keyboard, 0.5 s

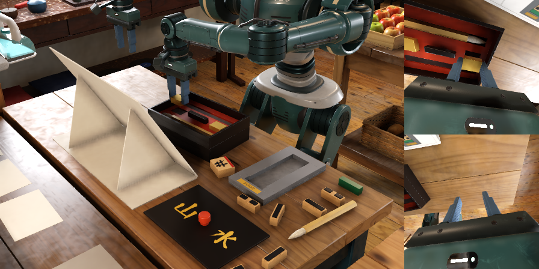R -248 574 1518, 0 100 0, -71 0 71, 48. L -80 650 1306, 0 100 0, -72 0 70, 39. Base. Camera 745, -1 51 86, 100 2 0

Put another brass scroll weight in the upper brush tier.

L> a1 f27 s1 x39
